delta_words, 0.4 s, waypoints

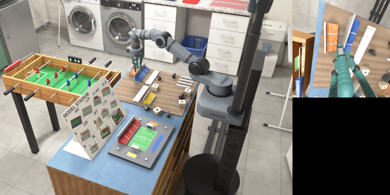R -58 1096 1834, 5 99 13, 78 -12 61, 29. Base. Camera 1173, 0 60 80, 100 -1 0

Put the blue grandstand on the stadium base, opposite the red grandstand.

R down 22 tipaway 0 B500500500
